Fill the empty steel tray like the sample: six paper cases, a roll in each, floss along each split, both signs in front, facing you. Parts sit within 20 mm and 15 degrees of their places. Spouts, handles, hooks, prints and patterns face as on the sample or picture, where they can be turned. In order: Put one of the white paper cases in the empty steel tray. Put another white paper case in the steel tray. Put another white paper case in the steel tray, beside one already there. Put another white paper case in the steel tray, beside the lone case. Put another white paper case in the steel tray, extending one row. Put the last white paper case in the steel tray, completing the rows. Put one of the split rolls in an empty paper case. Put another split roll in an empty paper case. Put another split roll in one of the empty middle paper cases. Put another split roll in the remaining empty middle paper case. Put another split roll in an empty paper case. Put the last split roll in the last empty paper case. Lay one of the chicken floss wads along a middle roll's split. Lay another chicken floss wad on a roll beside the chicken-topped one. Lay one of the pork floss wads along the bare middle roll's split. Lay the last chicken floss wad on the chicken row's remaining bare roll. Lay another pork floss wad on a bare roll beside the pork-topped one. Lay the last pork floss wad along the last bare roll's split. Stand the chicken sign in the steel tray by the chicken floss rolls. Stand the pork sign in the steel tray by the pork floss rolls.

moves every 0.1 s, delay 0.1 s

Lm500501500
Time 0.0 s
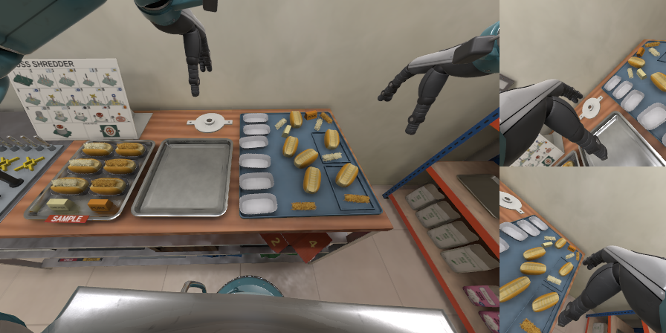C552 R579552326500600500505500600096t515488623i521606624m504606625e626541261 L472544346500600500495500400096t515512623i521394624m504394625e406521296 E503553

Lt500494501i500506501m500506500
L500499500t500489501i500511501m500512500
Lt500488501i500512501m500512500
Lt500487500i500512500m500512500
Lt500488500i500511500m500512500
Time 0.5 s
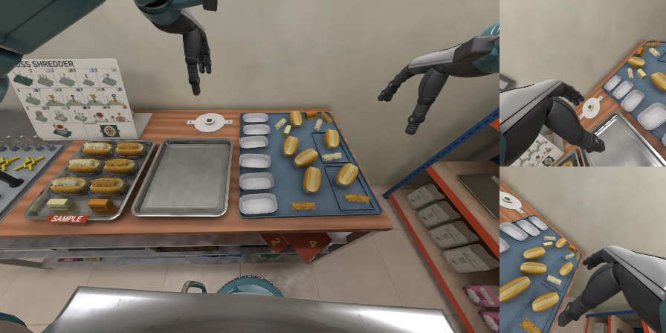C552 R579552326500600500505500600096t515488623i521606624m504606625e626541261 L472544346500600500495500400082t515502624i521405626m504405625e406521296 E503553

Lt500488500i500511500m500512500
Lt500488500i500511500m500512500
Lt500489500i500511500m500512500
Lt500490500i500512500m500512500
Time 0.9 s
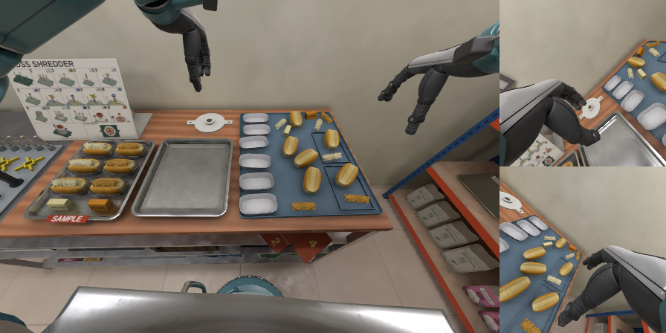C552 R579552326500600500505500600096t515488623i521606624m504606625e626541261 L472544346500600500495500400049t515485625i521421626m504421625e406521296 E503553

Lt500491500i500513500m500512500
Lt500491500i500512500m500511500
Lt500490500i500507500m500505500
Lt500499499i500503499
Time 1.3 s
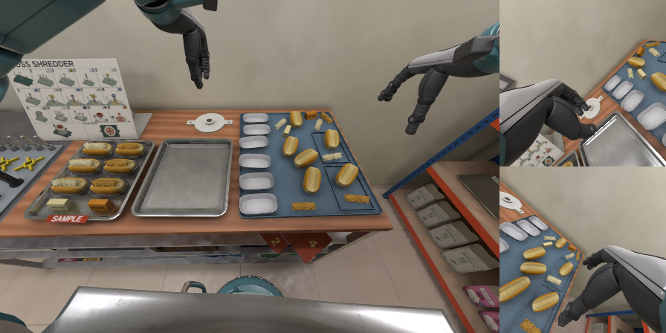C552 R579552326500600500505500600096t515488623i521606624m504606625e626541261 L472544346500600500495500400026t515476625i521435626m504434626e406521296 E503553

Lt501489497i500509497m500505498
Lt500498500i500501500m500502500
Lt500494499i500503499m500502499
Lt501486495i499508497m500505498
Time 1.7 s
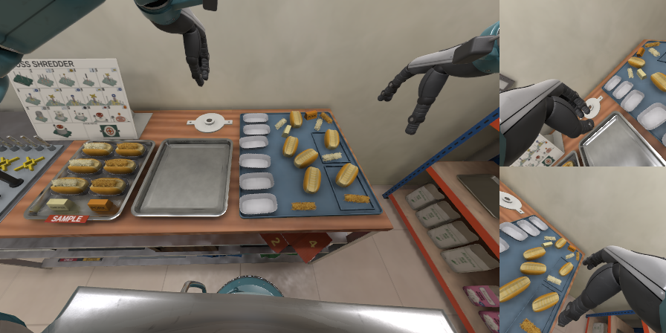C552 R579552326500600500505500600096t515488623i521606624m504606625e626541261 L472544346500600500495500400012t516467623i521441625m504439625e406521296 E503553

Lt499500500i500499500m500501500
Lt500495499i500502500m500502500
Lt499508504i501493503m500497502
Lt500506502m500497501
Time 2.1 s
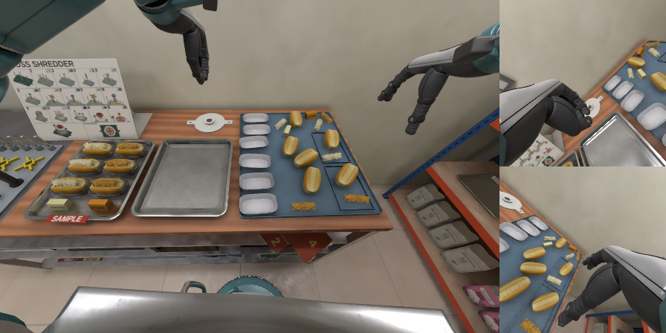C552 R579552326500600500505500600096t515488623i521606624m504606625e626541261 L472544346500600500495500400004t516461622i521444624m504441624e406521296 E503553

Li500495501
hold
Lt500501500 B499499500
B491493501
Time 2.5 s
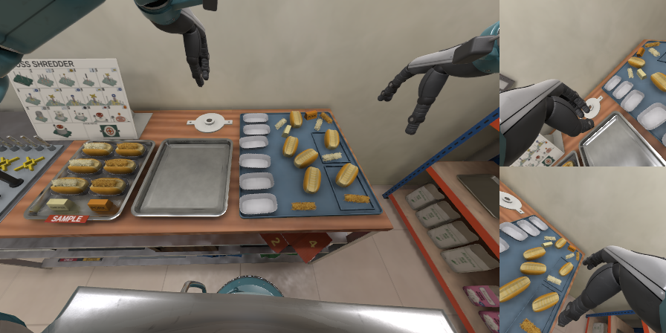C552 R579552326500600500505500600096t515488623i521606624m504606625e626541261 L472544346500600500495500400014t515468624i521439625m504438625e406521296 E503553

B479484502
B468475502
B463471502
B464473503
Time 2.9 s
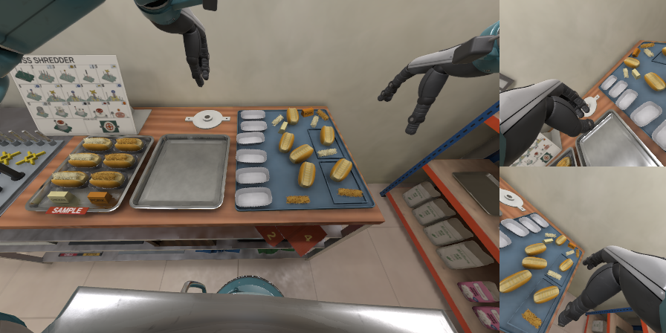C552 R579552326500600500505500600096t515488623i521606624m504606625e628540259 L472544346500600500495500400015t515468624i521438625m504438625e408521294 E503553

B472479503
B485488501
hold
hold
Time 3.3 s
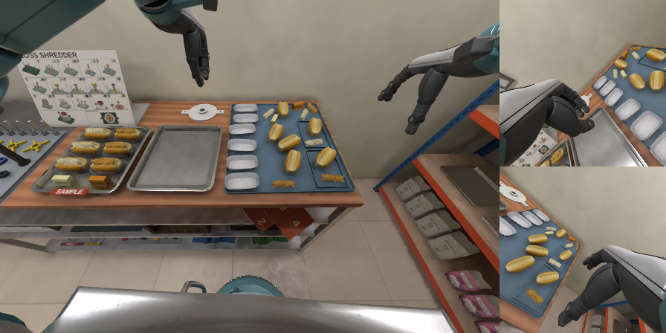C552 R579552326500600500505500600096t515488623i521606624m504606625e626541262 L472543346500600500495500400015t515468624i521438625m504438625e406521297 E503553

hold
hold
hold
hold
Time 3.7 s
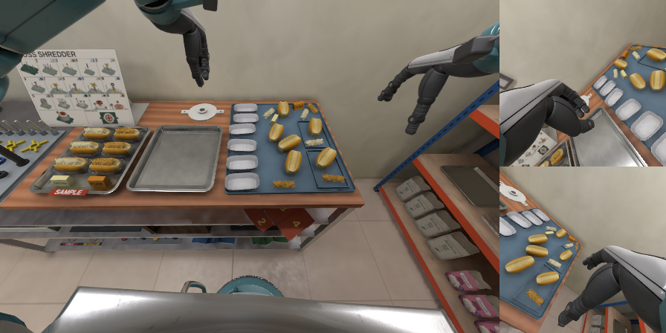C552 R579552326500600500505500600096t515488623i521606624m504606625e626541261 L472544346500600500495500400015t515468624i521438625m504438625e406521296 E503553

hold
hold
hold
E511497
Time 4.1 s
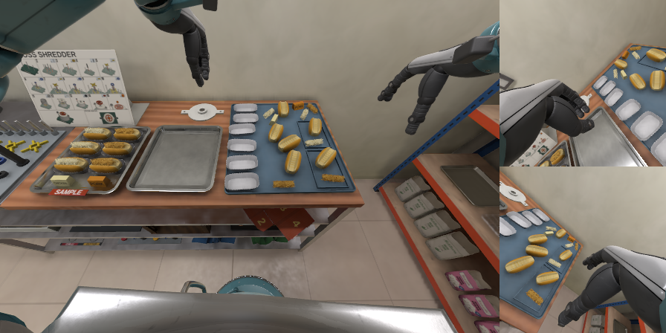C552 R579552326500600500505500600096t515488623i521606624m504606625e626541261 L472544346500600500495500400015t515468624i521438625m504438625e406521296 E503553

E536489
E567480
E591473
E595472
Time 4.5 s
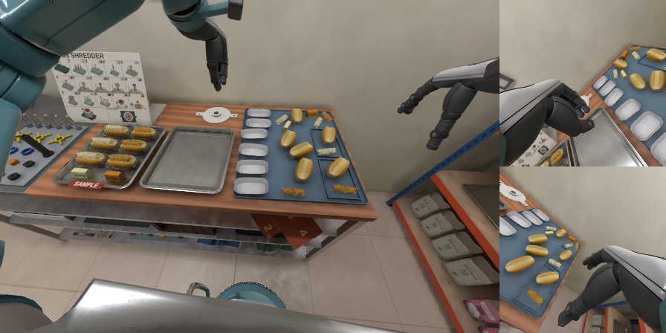C550 R591553315500600500517500599096t515488623i521606624m504606625e629541244 L487544348500600500483500402015t515468624i521438625m504438625e416522307 E510550

E577477
hold
hold
hold
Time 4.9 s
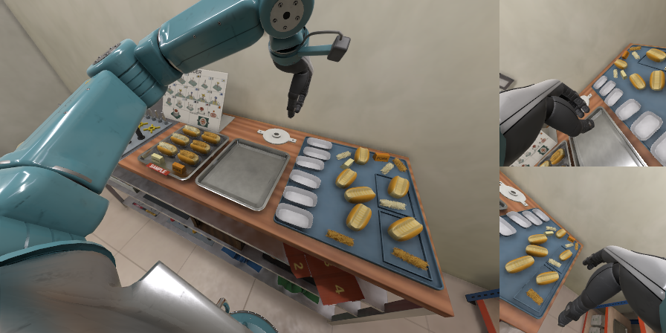C544 R615555277500600500550500587096t515488623i521606624m504606625e627544197 L528547344500600500450500413015t515468624i521438625m504438625e448524330 E530544

hold
hold
hold
hold
R500502500e500505502 L500502500e503508501
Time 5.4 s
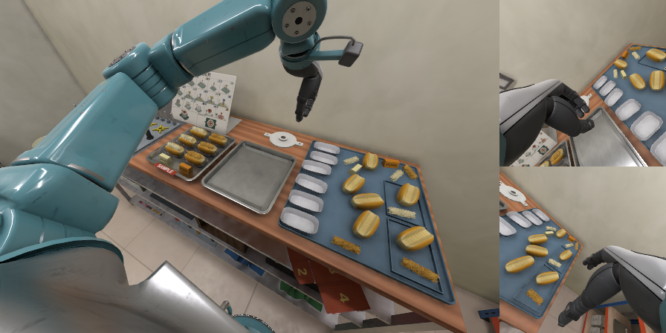C544 R616555274500600500552500585096t515488623i521606624m504606625e626544194 L531547343500600500448500415015t515468624i521438625m504438625e450525331 E532544

R500508501e500518508 L501508501e511528505
R501516501e501530513 L501516501e518546507
R501519501e501534514 L501520501e520551507
R500513500e501528512 L500514500e520543504
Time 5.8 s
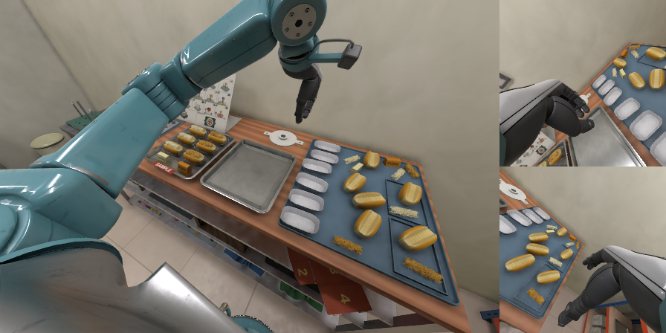C544 R615556273500600500552500585096t515488623i521606624m504606625e625547195 L531548342500600500448500415015t515468624i521438625m504438625e453531331 E532544

Re499516509 L499503498e518529500
Le510514499
hold
R500501500
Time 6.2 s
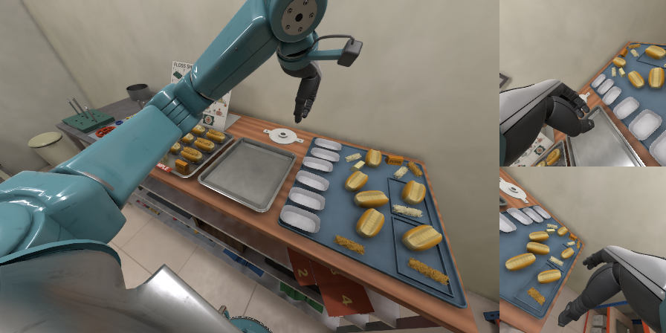C544 R615555272500600500552500585096t515488623i521606624m504606625e625552198 L530546340500600500448500415015t515468624i521438625m504438625e459541331 E532544

hold
hold
L499503492500499500500e497498500
L499507480501498499500e493493501
